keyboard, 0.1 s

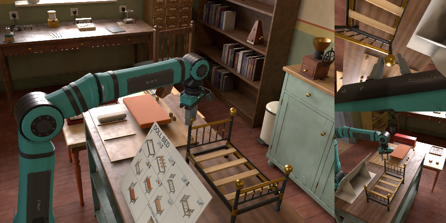R 113 649 1085, 0 100 1, -53 1 -85, 36. Base. Camera 889, 2 49 87, 100 -3 0

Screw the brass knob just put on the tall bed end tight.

-
